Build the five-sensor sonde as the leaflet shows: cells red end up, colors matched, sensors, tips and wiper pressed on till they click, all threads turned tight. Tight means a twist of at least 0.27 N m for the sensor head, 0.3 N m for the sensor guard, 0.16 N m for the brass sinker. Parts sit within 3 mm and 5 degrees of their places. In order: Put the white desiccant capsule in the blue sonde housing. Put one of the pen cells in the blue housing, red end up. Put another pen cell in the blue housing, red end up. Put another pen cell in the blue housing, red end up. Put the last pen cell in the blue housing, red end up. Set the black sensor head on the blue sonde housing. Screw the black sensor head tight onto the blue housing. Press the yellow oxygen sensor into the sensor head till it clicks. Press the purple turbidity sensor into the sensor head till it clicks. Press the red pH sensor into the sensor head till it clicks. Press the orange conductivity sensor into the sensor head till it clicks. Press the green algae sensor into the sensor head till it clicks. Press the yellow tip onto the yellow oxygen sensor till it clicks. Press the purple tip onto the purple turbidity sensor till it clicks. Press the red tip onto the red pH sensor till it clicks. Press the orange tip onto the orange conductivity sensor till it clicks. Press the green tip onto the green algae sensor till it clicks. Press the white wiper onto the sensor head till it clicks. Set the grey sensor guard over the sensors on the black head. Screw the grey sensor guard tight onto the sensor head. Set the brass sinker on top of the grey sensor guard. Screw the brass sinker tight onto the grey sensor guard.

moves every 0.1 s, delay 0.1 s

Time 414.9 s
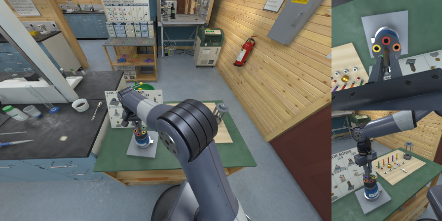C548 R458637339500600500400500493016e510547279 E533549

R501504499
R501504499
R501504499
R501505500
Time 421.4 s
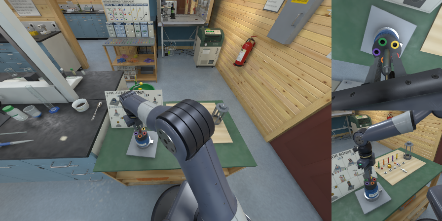C548 R458641339500600500578500562026e509548280 E533549

R501500500500446500500
R501499499500446500500
R501499499500447500500
R501499499500446499500
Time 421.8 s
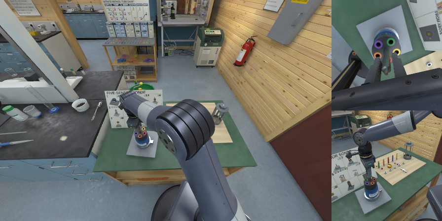C548 R458641339500600500509500600026e509548280 E533549

R500500499500449499500
R500500499500469500500
R501499500
R501499500500499500500
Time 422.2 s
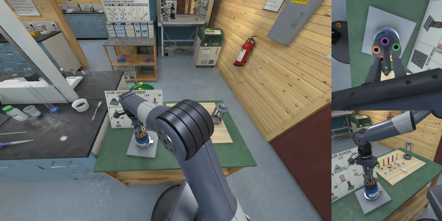C548 R458641339500600500451500587026e509548281 E533549

hold
R501499499500500500474
hold
R501499499500505500500
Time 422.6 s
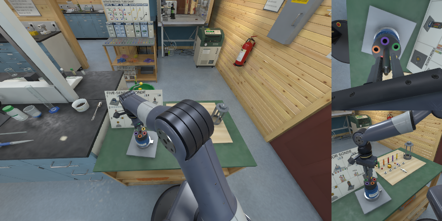C548 R458641339500600500451500587016e509548281 E533549

R500499500500524500500
R500499500500544500500
R500500500501553500500
R501500500501553500500
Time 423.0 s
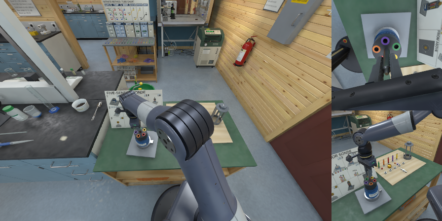C548 R458641339500600500494500600016e509548281 E533549

R501500500501554500500
R501500500501554500500
R500500500501553500500
R500500500501554500500
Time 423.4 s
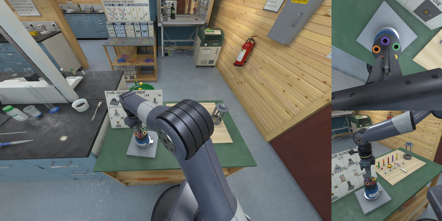C548 R458641339500600499569500573016e509548281 E533549

R500500500501554500500
R500500500501555500500
R500500500501554500500
R500500500501553499500
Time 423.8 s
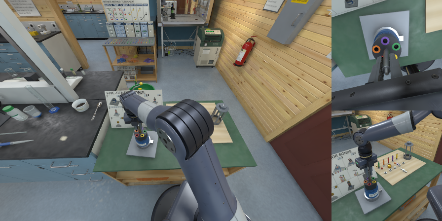C548 R458642339500600499600500499016e509548281 E533549

R500500500501554499500
R500500500501554499500
R500500500501554499500
R500500500501554499500
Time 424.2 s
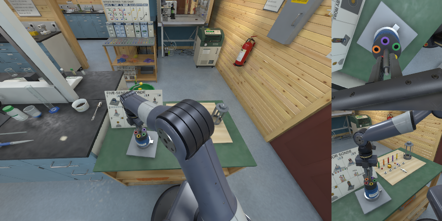C548 R458642339499600499567500426016e509548281 E533549

R500500500501553499500
R500500500501553499500
R500500500501553499500
R500500500500551499500
